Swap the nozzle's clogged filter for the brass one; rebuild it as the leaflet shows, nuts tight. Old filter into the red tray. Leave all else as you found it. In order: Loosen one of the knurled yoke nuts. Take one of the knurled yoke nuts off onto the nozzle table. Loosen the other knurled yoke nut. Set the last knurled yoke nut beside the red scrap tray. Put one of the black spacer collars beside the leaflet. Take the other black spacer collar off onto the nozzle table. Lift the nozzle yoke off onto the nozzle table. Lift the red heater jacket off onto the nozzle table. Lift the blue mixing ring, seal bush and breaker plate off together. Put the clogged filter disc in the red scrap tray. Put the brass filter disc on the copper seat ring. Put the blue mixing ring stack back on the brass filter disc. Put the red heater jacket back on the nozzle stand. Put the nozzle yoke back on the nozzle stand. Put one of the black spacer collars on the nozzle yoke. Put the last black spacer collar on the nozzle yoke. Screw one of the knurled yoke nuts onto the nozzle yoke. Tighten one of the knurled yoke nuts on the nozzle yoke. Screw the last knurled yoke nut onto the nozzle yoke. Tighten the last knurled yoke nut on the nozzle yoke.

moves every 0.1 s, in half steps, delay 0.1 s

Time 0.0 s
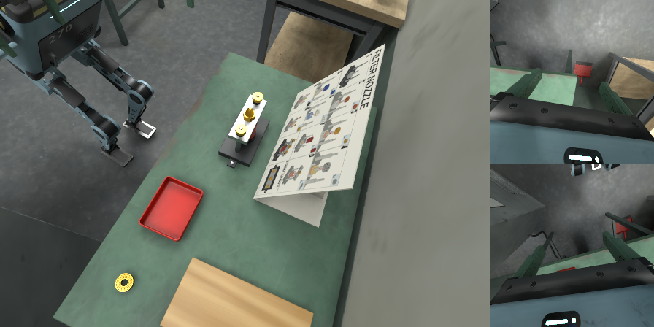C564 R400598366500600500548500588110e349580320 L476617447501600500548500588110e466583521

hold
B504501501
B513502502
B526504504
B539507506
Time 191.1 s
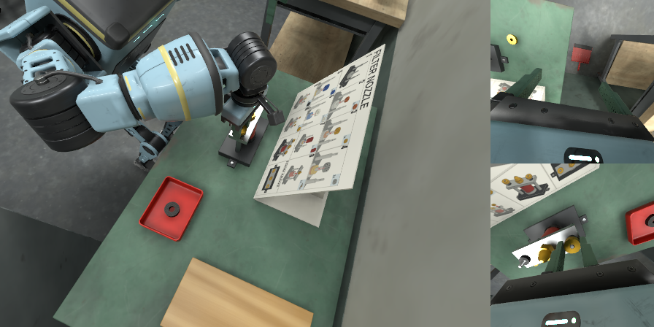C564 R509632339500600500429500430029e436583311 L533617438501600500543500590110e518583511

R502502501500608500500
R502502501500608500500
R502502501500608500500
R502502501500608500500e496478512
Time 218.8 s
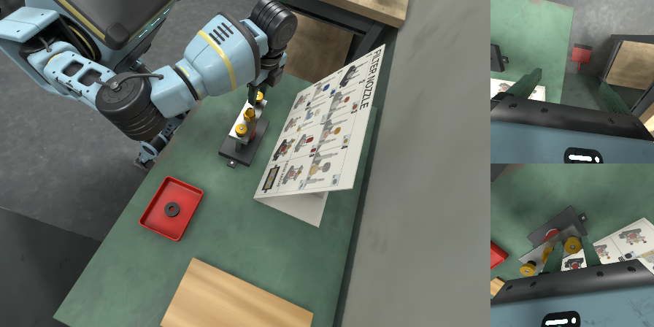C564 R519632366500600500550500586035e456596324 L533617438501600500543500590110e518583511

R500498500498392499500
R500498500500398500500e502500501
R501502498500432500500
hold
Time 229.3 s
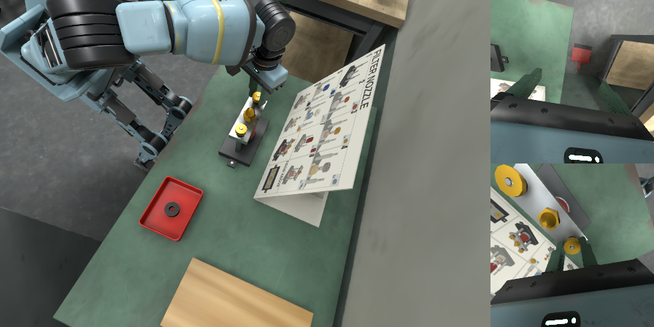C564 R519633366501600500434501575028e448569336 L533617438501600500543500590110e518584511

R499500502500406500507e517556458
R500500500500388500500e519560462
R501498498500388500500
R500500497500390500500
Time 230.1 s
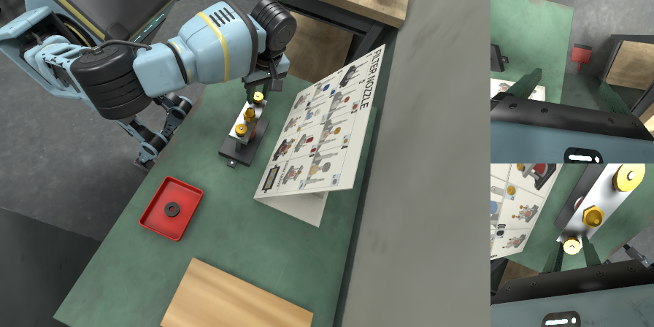C564 R519633366500600501427500432035e453585326 L533617438501600500543500590110e518583511

R500500500500390500500
R500500500501392498500
R498500499498394499500e498506496
R500500500498392499500
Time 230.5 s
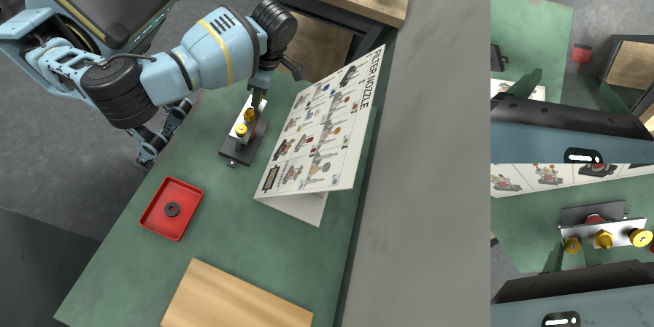C564 R519633366500600500500500400035e454588325 L533617438501600500543500590110e518583511

R502500501500390500500e503508500
R500500500500390500500
R498500499500390500500
R501500498500390500500
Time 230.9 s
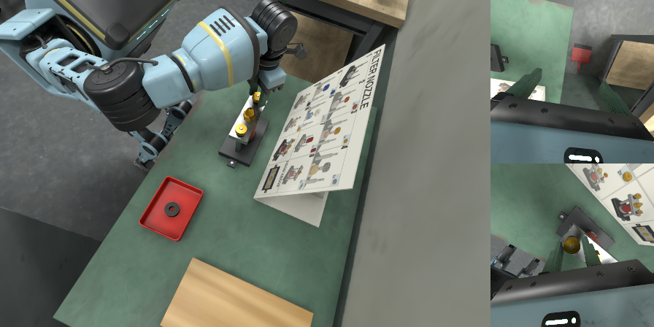C564 R519633366500600500574500433035e455591325 L533616438501600500543500590110e518583511

R501500498500390500500e503508500
R500500500500390500500
R500500500500390500500
R500500500500390500500
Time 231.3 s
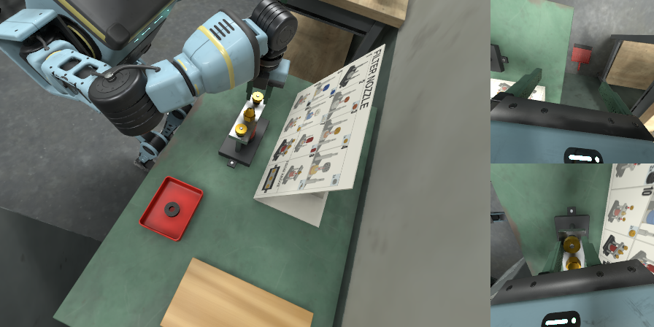C564 R519633366500600500600500500035e455593324 L533617438501600500543500590110e518584511

R500500500500390500500
R500500500500390500500
R500500500500394500500e501508498
R500500500500432500500
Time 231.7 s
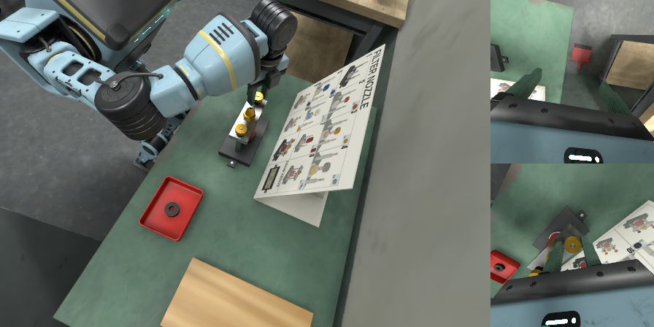C564 R519633366500600500568501574035e456596324 L533616438501600500543500590110e518584511

hold
R500502500500496500500
hold
R500500500500506500483
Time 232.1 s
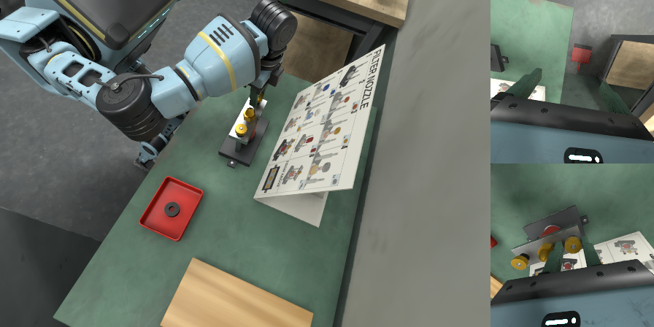C564 R519633366500600500551500586035e456596324 L533617438501600500543500590110e518583511

R500500500500542500500
R500500500500584500500
R500500497500606500500
R500500497500612500500e494484501
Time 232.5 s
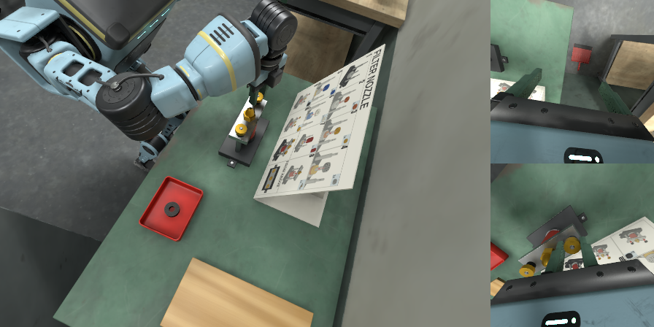C564 R519633366500600500581500558029e456596324 L533617438501600500543500590110e518584511

R500500497500612500500
R500500497500612500500
R500500497500612500500
R498500499502612501500e496484502
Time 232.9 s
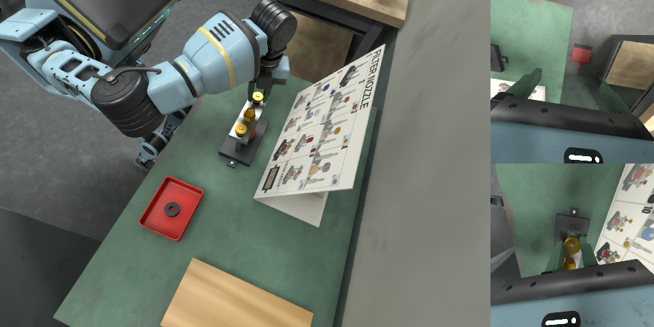C564 R519633366500600500598500478029e455593324 L533617438501600500543500590110e518584511

R498500499502612501500
R498500499502612501500
R498500499502610501500
R498500499500610503500e494480505
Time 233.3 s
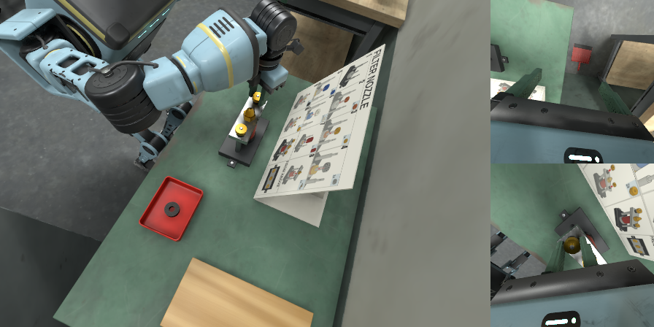C564 R519633366500600500540500408029e454590325 L533617438501600500543500590110e518583511

R498500499500610503500
R498500499502612501500
R498500499502612501500
R498500499502612501500
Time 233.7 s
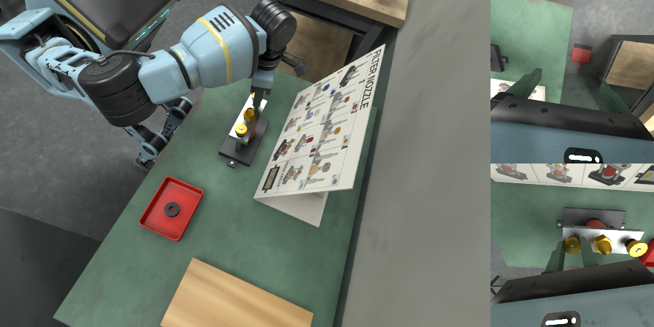C564 R519633366500600500468500405029e453586326 L533617438500600500543500590110e518584511

R500500500502610501500e494478508
R500500500502610501500
R498500499502610501500
R498500499500610500500
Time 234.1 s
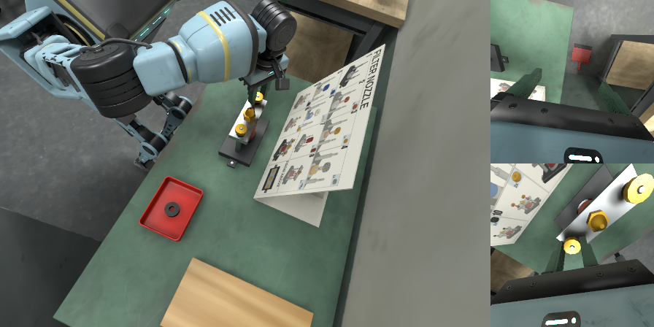C564 R519633366500600501408500460029e451581327 L533616438501600500543500590110e518583511

R498500499499586502500
R500500500500460500500
hold
hold
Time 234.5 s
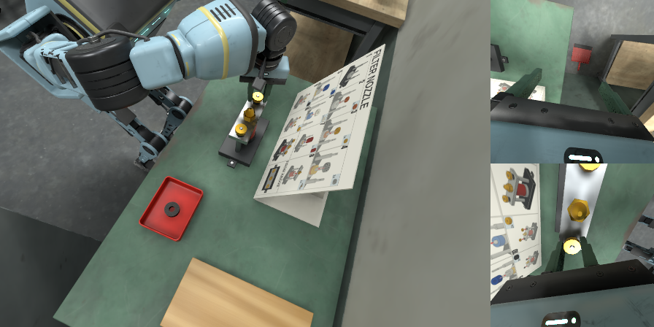C564 R519633366500600501403500475028e452582327 L533617438501600500543500590110e518583511

hold
hold
R499500502500516500500
R499500502500536500500
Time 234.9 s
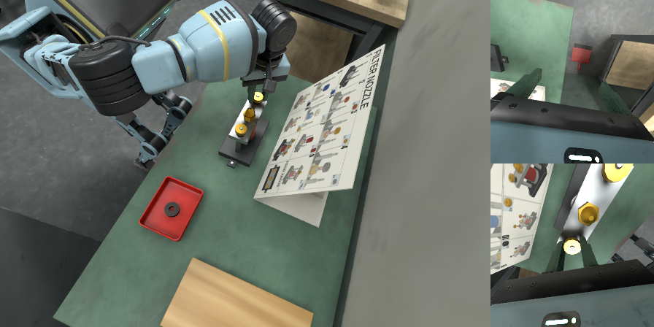C564 R519633366500600500404500474028e452582327 L533617438501600500543500590110e518583511

R500500500500548500500
R500500500500552500500e495484506
R500500500500552500500
R500500500500550500500
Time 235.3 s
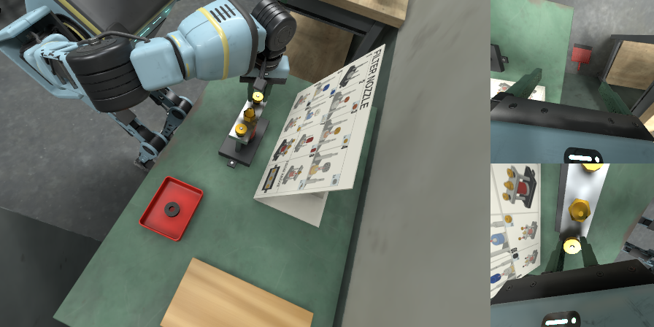C564 R520633366501600500400501507029e451579328 L533616438501600500543500590110e518583511

R500500500502550501500
R500500500502546501500
R500500500500528500500
R498500499500512500500
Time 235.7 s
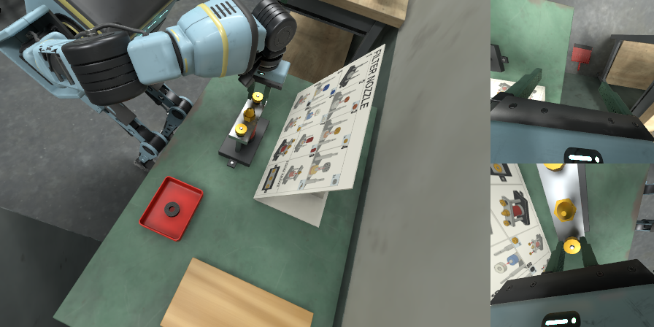C564 R520633366501600500408500538029e450578329 L533617438501600500543500590110e518583511

hold
hold
R498500499500504500514
hold
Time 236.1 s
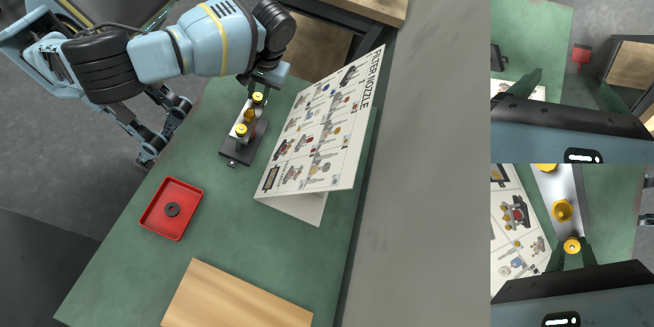C564 R520633366501600501408500540031e450578329 L533617438501600500543500590110e518583511

hold
hold
R502488501
R500468500
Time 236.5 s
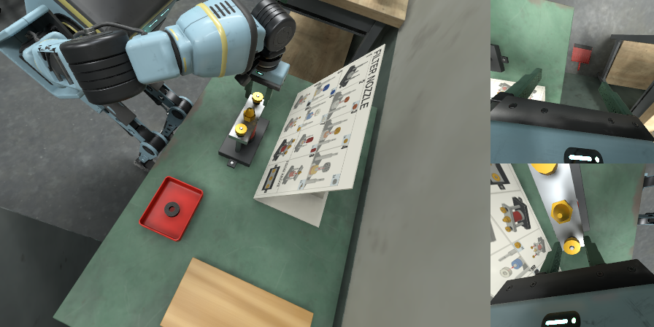C564 R519631366501600500409500541042e450577329 L533617438501600500543500590110e518583511

R492444494
R483422482
R469420464e472486481
R454428448
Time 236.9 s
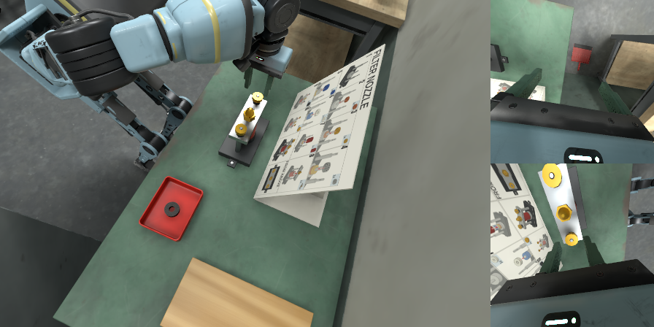C564 R516617362501600501409501541042e446573328 L533617438501600500543500590110e518583511

R452448444
R463462457
R478478476
R492492491
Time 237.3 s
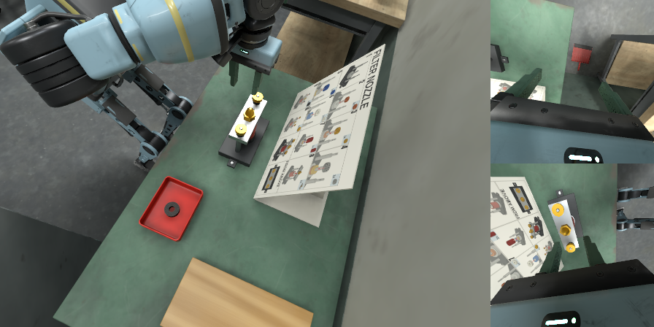C564 R507608352501600501409501541042e438571322 L533616438501600500543500590110e518584511

hold
hold
hold
hold
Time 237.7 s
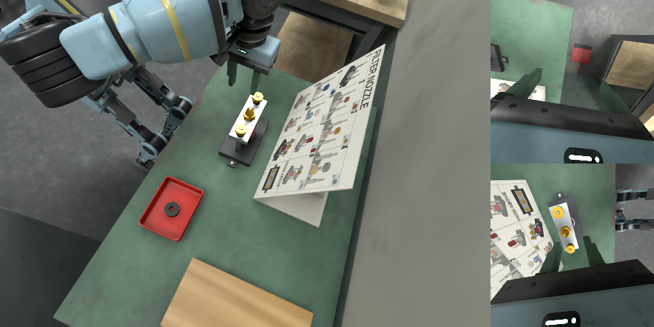C564 R507608352501600501409500541042e437571322 L533617438501600500543500590110e518584511

hold
hold
hold
hold
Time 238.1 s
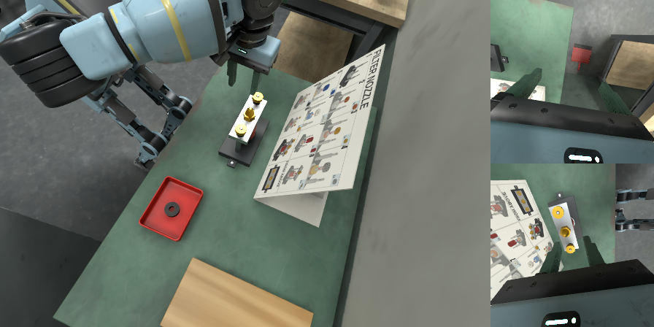C564 R507608352501600501409500541042e437571322 L533617438501600500543500590110e518584511

done
